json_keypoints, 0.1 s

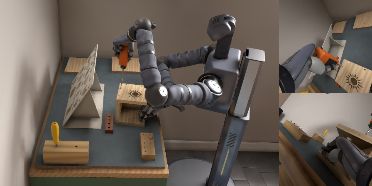R 351 268 39, 41 63 -66, 35 56 75, 0, tips 14 53 121, 22 57 126, 3 55 127, -12 50 122, -28 49 109. L 496 228 353, 3 4 -100, -92 39 -2, 32, tips 32 -22 124, 21 -73 125, 5 -65 124, -10 -43 56, -22 -42 51. Base. Camera 60 1582 1093, 20 -81 -55, -95 -29 8
{"right": {"points": [301.7, 192.8, 117.8, 347.3, 262.9, 31.2, 354.4, 274.0, 46.2], "thumb": [13.9, 52.5, 121.0], "index": [22.2, 56.7, 126.3], "middle": [2.9, 55.2, 126.8], "ring": [-12.2, 50.3, 122.0], "little": [-27.9, 49.2, 109.2]}, "left": {"points": [492.1, 223.5, 472.5, 472.2, 238.4, 352.2, 520.3, 218.0, 353.1], "thumb": [32.0, -21.7, 123.5], "index": [21.0, -72.5, 125.4], "middle": [4.6, -65.4, 123.9], "ring": [-9.9, -43.0, 55.7], "little": [-21.9, -42.1, 50.7]}, "base": [0.0, 0.0, 0.000]}

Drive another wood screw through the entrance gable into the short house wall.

{"right": {"points": [304.3, 195.3, 110.2, 348.3, 264.4, 21.9, 355.6, 275.8, 36.7], "thumb": [15.9, 51.1, 121.8], "index": [21.2, 50.4, 124.2], "middle": [3.9, 47.6, 124.0], "ring": [-12.7, 48.3, 120.8], "little": [-27.8, 49.2, 109.2]}, "left": {"points": [495.0, 225.8, 463.4, 481.5, 237.7, 343.3, 515.9, 223.1, 343.8], "thumb": [27.5, -54.0, 113.4], "index": [20.9, -53.4, 120.4], "middle": [5.4, -52.9, 118.8], "ring": [-10.0, -43.1, 55.6], "little": [-21.2, -41.3, 51.3]}}
